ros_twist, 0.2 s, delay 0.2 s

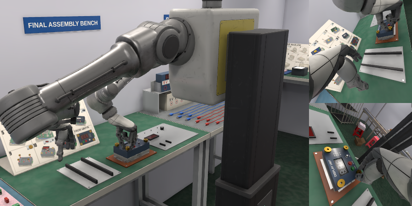R 389 70 876, 0 0 -100, -83 -56 0, 4, tips 16 37 134, 17 66 135, 7 47 70, -11 45 61. L 461 314 914, 0 0 -100, -64 77 0, 84, tips 11 -1 133, 26 -101 135, 7 -101 135, -11 -43 71. Base. Camera -498 898 1418, 64 -72 -28, -75 -66 0

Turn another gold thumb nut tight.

right_twist: {linear: {x: -0.002, y: -0.004, z: 0.004}, angular: {x: -0.04, y: -0.01, z: -0.15}}
right_gripper: {position: 0.000}
right_thumb: {thumb_x: -0.005, thumb_y: -0.053, thumb_z: 0.018}
right_index: {index_x: -0.008, index_y: 0.045, index_z: 0.015}
right_middle: {middle_x: 0.000, middle_y: -0.001, middle_z: 0.006}
right_ring: {ring_x: 0.004, ring_y: -0.011, ring_z: 0.002}
left_twist: {linear: {x: 0.001, y: -0.002, z: 0.000}, angular: {x: 0.00, y: 0.00, z: 0.00}}
left_gripper: {position: 0.084}
left_thumb: {thumb_x: 0.000, thumb_y: 0.000, thumb_z: 0.000}
left_index: {index_x: 0.000, index_y: 0.000, index_z: 0.000}
left_middle: {middle_x: 0.000, middle_y: 0.000, middle_z: 0.000}
left_ring: {ring_x: 0.000, ring_y: 0.000, ring_z: 0.000}
cmd_vel: {linear: {x: 0.000, y: 0.000}, angular: {z: 0.00}}
